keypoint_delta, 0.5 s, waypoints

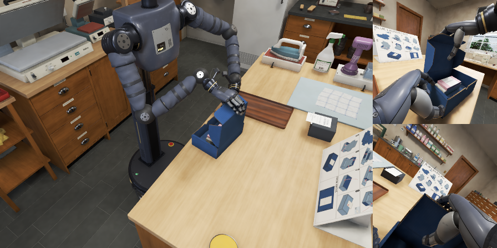R 212 734 889, 36 90 -24, 73 -43 -53, 81, tips 15 -1 125, 21 95 125, 4 95 126, -12 96 122, -27 94 107. L 199 848 1017, -57 59 -57, -51 30 81, 37, tips 15 -13 124, 14 -85 125, 6 -44 74, -10 -40 66, -21 -39 60. Base. Camera 1799, -1 68 74, 100 1 0

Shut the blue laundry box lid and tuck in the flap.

R453503536457498533471533515t500500500i500500500m500500500r500500500l499502499 L499505501508497490491509518t500500500i501518499m500500499l500500500 B500500500
